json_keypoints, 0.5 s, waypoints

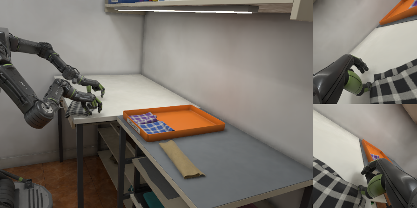R 481 -113 823, 39 -1 -92, 89 -24 38, 31, tips 16 26 124, 24 72 125, 6 72 125, -10 40 66, -21 39 60. L 561 148 823, 37 0 -93, -92 13 -37, 33, tips 14 -23 124, 23 -71 126, 6 -72 125, -10 -40 66, -22 -39 60. Base. Camera 190 -1461 1318, 42 86 -30, 91 -42 7
{"right": {"points": [434.6, -111.3, 933.8, 458.4, -106.7, 813.5, 503.8, -119.1, 832.8], "thumb": [15.8, 25.7, 124.3], "index": [24.1, 71.8, 125.4], "middle": [6.2, 71.5, 125.3], "ring": [-10.2, 40.0, 65.7], "little": [-21.2, 39.0, 59.7]}, "left": {"points": [516.0, 148.6, 934.9, 536.1, 152.0, 813.7, 584.9, 144.9, 833.2], "thumb": [14.2, -23.4, 124.0], "index": [23.4, -71.3, 125.6], "middle": [6.4, -71.7, 125.0], "ring": [-10.2, -40.0, 65.8], "little": [-21.5, -39.2, 59.8]}, "base": [0.0, 0.0, 0.000]}

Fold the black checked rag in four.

{"right": {"points": [425.9, -114.6, 931.9, 446.6, -109.5, 810.4, 498.1, -123.5, 832.2], "thumb": [14.2, 18.6, 124.5], "middle": [6.5, 71.4, 125.6], "ring": [-10.3, 40.0, 65.8], "little": [-20.9, 39.6, 59.3]}, "left": {"points": [522.8, 140.3, 933.1, 541.8, 143.9, 811.4, 593.0, 136.5, 831.9], "thumb": [15.4, -21.3, 125.1], "index": [23.3, -71.8, 125.8], "middle": [6.3, -71.8, 125.0], "ring": [-10.3, -40.1, 65.0], "little": [-21.3, -38.6, 59.7]}, "base": [0.1, 0.0, 0.000]}
